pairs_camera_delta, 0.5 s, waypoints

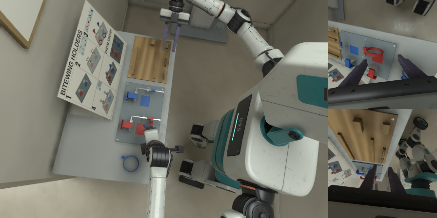R 24 -293 988, -17 87 47, 99 15 8, 38. L -65 125 874, -20 -8 98, 16 98 11, 102. Base. Camera 960, 11 -28 -95

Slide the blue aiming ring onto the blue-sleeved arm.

R: position x=+0 y=+0 z=+0 rotation rx=+0.1 ry=+0.0 rz=+0.0 | L: position x=-48 y=+59 z=+0 rotation rx=+15.8 ry=+28.0 rz=-21.2 | base forward=-1 left=+0 turn_left=+0.0
